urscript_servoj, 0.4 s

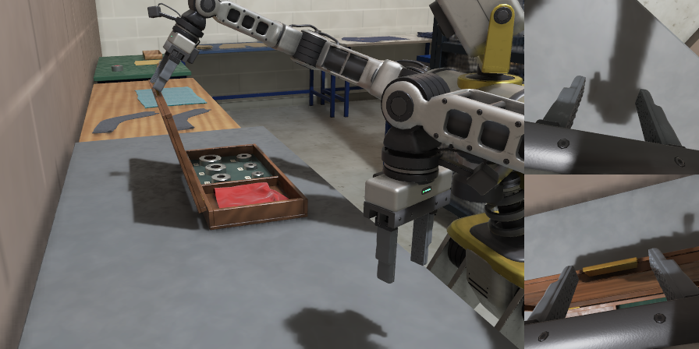R joints 116 59 -92 68 90 -79 8, 583 -442 284, 57 1 -82, 2 -100 0, 80. L joints 106 67 -89 128 -75 99 -3, 328 245 142, 0 0 -100, 91 40 0, 58. Torso joints 360. Base. Camera 639 755 470, -23 -91 -34, -97 25 -2
servoj([2.0261, 1.0354, -1.6067, 1.1868, 1.5716, -1.3862, 0.1346]) # right
rq_move(69) # right
servoj([1.8565, 1.1631, -1.5503, 2.2371, -1.3073, 1.7251, -0.0594]) # left
rq_move(121) # left
set_torso([0.360])
set_base([0.000, 0.000, 0.0000])

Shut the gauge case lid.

servoj([2.0034, 1.0305, -1.6067, 1.1796, 1.5696, -1.3628, 0.1314]) # right
